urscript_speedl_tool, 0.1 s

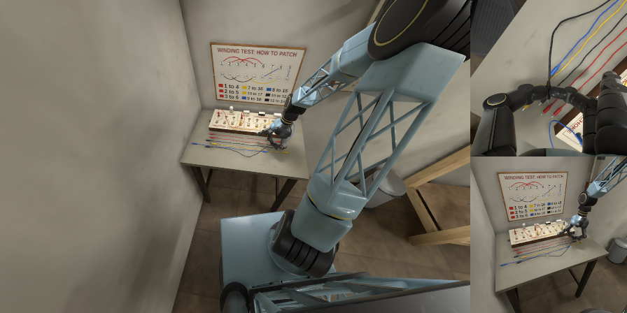R 221 706 600, -19 98 -2, -51 -8 86, 2, tips 0 -14 157, 30 107 171, 0 11 160, -30 96 176. Base. Camera 787, 0 81 59, 100 0 0

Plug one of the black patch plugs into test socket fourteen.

speedl(in_tool([0.041, 0.118, 0.015, 0.02, 0.49, -1.18]), a=5)
rq_move(255)
set_thumb([0.000, 0.000, 0.000])
set_index([0.000, 0.000, 0.000])
set_middle([0.000, 0.000, 0.000])
set_ring([0.000, 0.000, 0.000])
set_base([0.000, 0.000, 0.00])
